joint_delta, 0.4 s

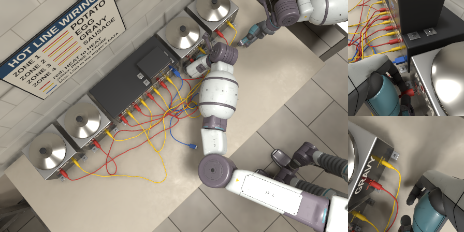R joints 83 52 -79 101 -99 57 -37, 732 -125 87, 21 87 -45, 5 -46 -88, 14, tips 24 34 133, 26 83 135, 9 54 93. L joints 82 24 -75 83 -142 92 -29, 835 57 39, 36 -35 -86, -10 -93 34, 1, tips 27 -43 132, 27 -72 136, 9 -56 78. Torso joints 501. Base. Camera 571 450 1260, 13 -12 -98, -73 -68 -2

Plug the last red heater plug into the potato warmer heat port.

R500499500498501500499499t500500500i500500500m500500500 L502485505475501509517499t502488494i502511494m500500500 B500500500
